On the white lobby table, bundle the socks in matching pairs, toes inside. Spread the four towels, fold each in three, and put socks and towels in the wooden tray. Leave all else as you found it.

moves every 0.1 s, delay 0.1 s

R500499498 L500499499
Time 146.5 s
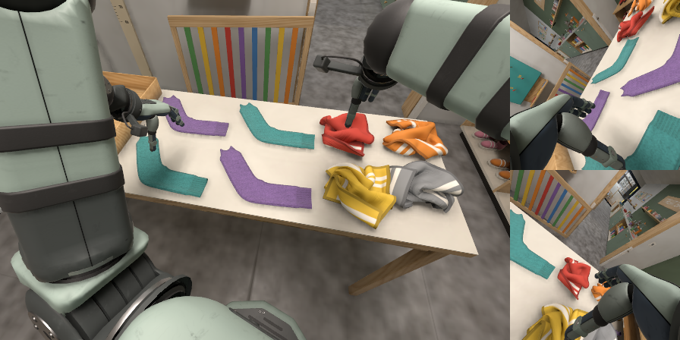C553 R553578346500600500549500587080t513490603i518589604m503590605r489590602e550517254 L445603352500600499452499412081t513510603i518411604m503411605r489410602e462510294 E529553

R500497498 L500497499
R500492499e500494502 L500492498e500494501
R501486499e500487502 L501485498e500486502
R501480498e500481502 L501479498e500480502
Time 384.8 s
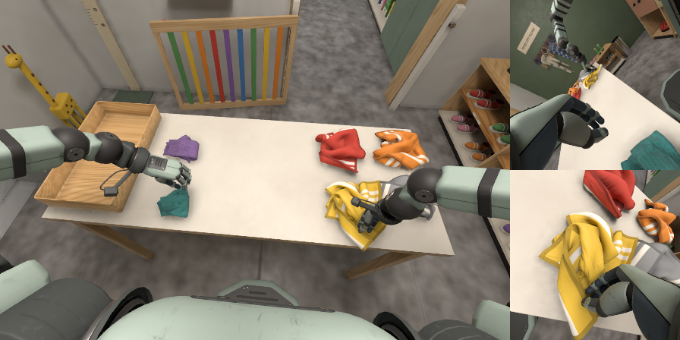C558 R579667300475588460548547574002t513531605i518548605m503544606r490545602e614563270 L447643323518598500402518501006t513470604i518452605m503451606r489451602e385557278 E505558

Rt500505500i500495500r500495500
Rt500506499i500494499r500496500
Rt500507499i500493498
Rt500508497i500495498m500497498
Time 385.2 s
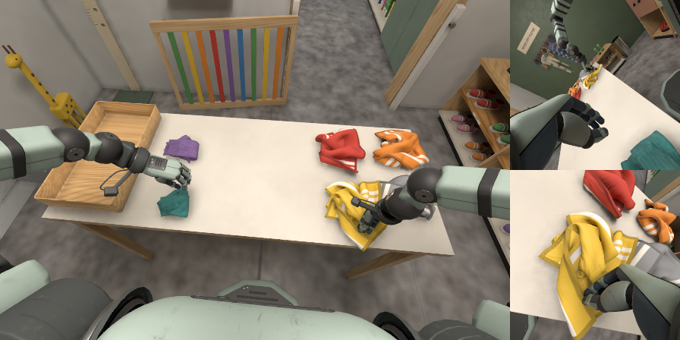C558 R579667301475588460548547574000t513535605i518543606m503539606r490539602e614563270 L447643323518598500402518501006t513470604i518452605m503451606r489451602e385557278 E505558

Rt502519492i499490496m501494496
Rt503528485i498484492m501491494
Rt504529484i497483492m501491495
Ri497482491m501491495
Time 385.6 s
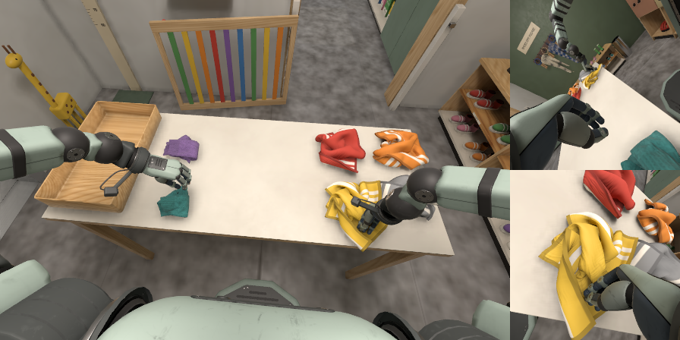C558 R579667301475588460548547574000t512539604i518543606m504538605r490538602e614563270 L447643323518598500402518501006t513470604i518452605m503451606r489451602e385557278 E505558

hold
hold
hold
hold
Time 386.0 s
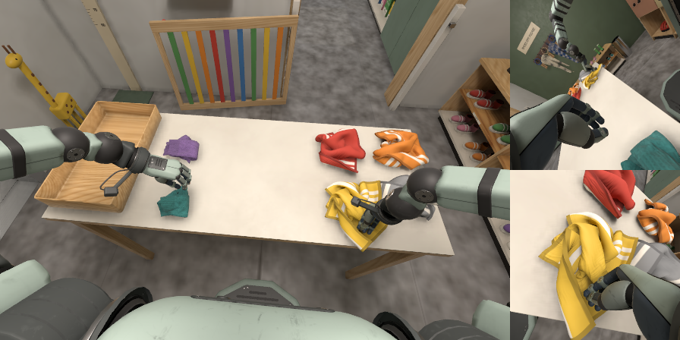C558 R579667301475588460548547574000t512543602i518542605m503537605r490538602e614563270 L447643323518598500402518501006t513470604i518452605m503451606r489451602e385557278 E505558

Rm502492495
hold
hold
hold
Rt505522487
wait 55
R500495499502501498500i497484492
R499491498505501497500t503511494i499493497m501501499r499507501
R499488498506501497500t501485502i499512501m500520503r498520502
R499488498505502497500t501467503i501529501m500533501r498530501
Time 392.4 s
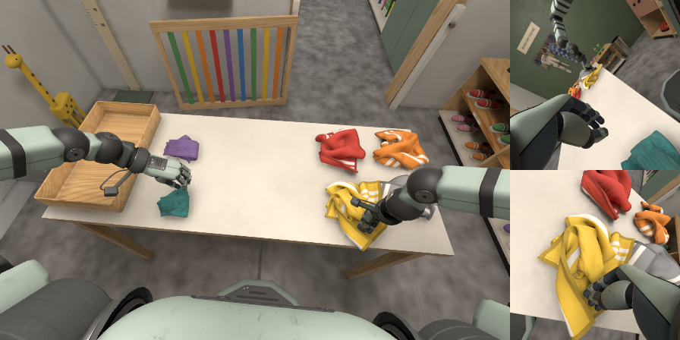C559 R578665301476590463549544575000t512543602i519542605m503538605r489539603e614562270 L447643323518598500402518501006t513470604i518452605m503451606r489451602e385557278 E505558

R499489499505502496500t500464503i499526500m499531501r500528499
R499490499505501496500t500473500i499519499m501518498r501517498
R498493497506501496500t500487499i498509498m501508498r502508498
R496496494507502495500i499504499
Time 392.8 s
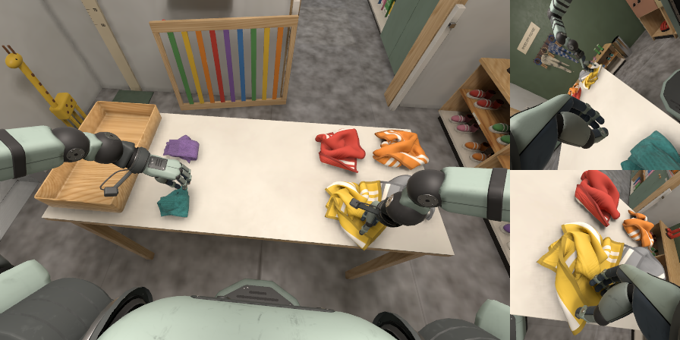C558 R578661301480594471553535577046t513511605i519569606m503570606r488570603e614559269 L447643323518598500402518501006t513470604i518452605m503451606r489451602e385557278 E505558

R495498492508502495500m500502500
R495499492508502495500e490502514
R496499492507502494500e484502521
R495499492507502494500e478502527
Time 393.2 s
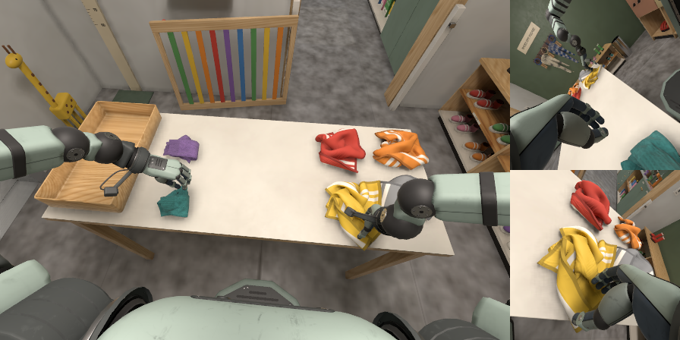C558 R577660299487598482557522579055t513505604i518573605m503573605r490573602e611559273 L447643323518598500402518501006t513470604i518452605m503451606r489451602e385557278 E505558

R495498492508502494500
R495499491507503494500e458500539
R495499491507503495500e440500545
R496500493507502495500e430504543
